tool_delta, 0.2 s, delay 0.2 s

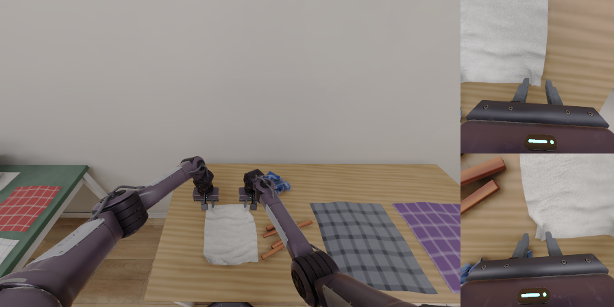R 94 768 412, 0 100 0, -100 0 -5, 34. L -106 770 412, 0 100 0, -100 0 2, 34. Base. Head 0 45. Camera 1633, 0 71 70, 100 0 0

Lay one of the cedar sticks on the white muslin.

R513467482500500470500 L511511483500500516500 E500500
